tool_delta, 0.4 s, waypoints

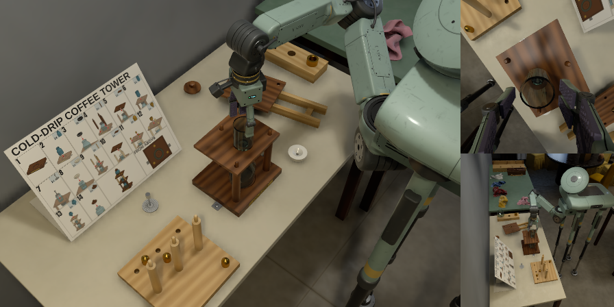R 36 891 812, -1 100 -1, -35 1 94, 67. Base. Camera 1156, 0 78 62, 100 0 0

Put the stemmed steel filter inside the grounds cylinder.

R546501468500500500490
